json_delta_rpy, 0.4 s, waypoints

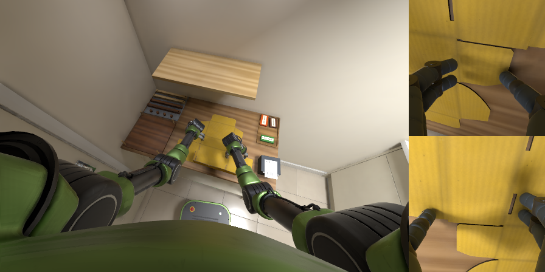R 492 -153 18, 1 1 -100, -2 100 1, 106, tips 0 -62 145, 12 61 146, -12 61 146. L 602 129 26, 17 -25 -95, 21 95 -22, 53, tips 0 38 146, 12 -32 146, -12 -33 146. Base. Head 8 61. Camera 93 11 982, 48 6 -87, 14 -99 0

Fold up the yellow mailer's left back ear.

{"right": {"position": {"x": -1.6, "y": -0.5, "z": -11.3}, "rotation": {"roll": 0.0, "pitch": 0.2, "yaw": 0.5}, "grip": 0.82, "thumb": {"thumb_x": 0.0, "thumb_y": 1.4, "thumb_z": 0.7}, "index": {"index_x": 0.0, "index_y": -0.7, "index_z": 0.9}, "middle": {"middle_x": 0.0, "middle_y": -0.9, "middle_z": 0.3}}, "left": {"position": {"x": -1.8, "y": -5.9, "z": 22.4}, "rotation": {"roll": -7.8, "pitch": 1.7, "yaw": -1.9}, "grip": 0.32, "thumb": {"thumb_x": 0.0, "thumb_y": -11.4, "thumb_z": -0.7}, "index": {"index_x": 0.0, "index_y": -0.1, "index_z": -0.1}, "middle": {"middle_x": 0.0, "middle_y": 0.1, "middle_z": 0.5}}, "base": {"forward": 0.1, "left": 0.0, "turn_left": 0.0}}
